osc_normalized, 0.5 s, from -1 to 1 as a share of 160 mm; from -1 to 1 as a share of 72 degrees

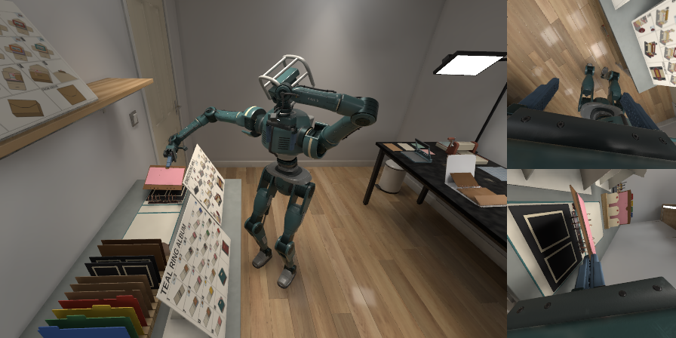R 491 -505 976, 67 63 -39, 24 31 92, 0. L 313 163 1270, 0 0 -100, 0 -100 0, 110. Base. Camera 1054 663 1649, -66 -57 -50, -66 75 2

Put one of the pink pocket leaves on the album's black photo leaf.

[0.000, -0.006, -0.033, 0.034, 0.014, -0.002, 0.99, 0.000, 0.000, 0.000, 0.000, 0.000, 0.000, -1.00, 0.000, 0.000, 0.000]
